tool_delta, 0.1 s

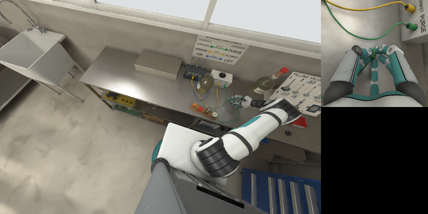R 667 884 454, -48 71 52, 84 22 49, 21, tips 0 -18 147, 19 -6 147, 11 15 147, -11 16 147, -18 -6 146. Base. Camera 909, 0 92 40, 100 0 0

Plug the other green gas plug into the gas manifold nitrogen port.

R499500501500500500493t500503500i496501500m498498500r502497500l503501500 B500500500
